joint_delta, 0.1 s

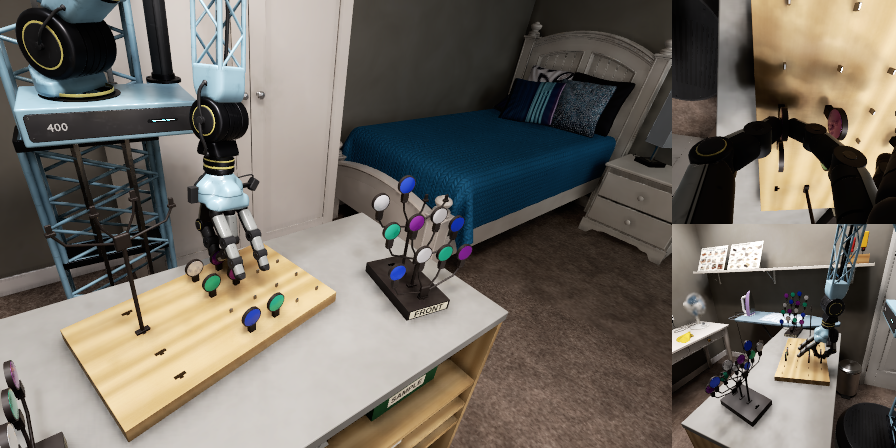R joints -45 38 -15 140 3 2 13, 440 178 77, 11 -11 -99, 96 28 8, 0, tips 0 -12 175, 30 117 163, 0 10 178, -30 118 163. Torso joints 653. Base. Camera 1136 -12 573, -70 50 -51, 53 84 9

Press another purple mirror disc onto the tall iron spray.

R495487495503499510499500t500526486i500492505m500460474r500492506 B500500500
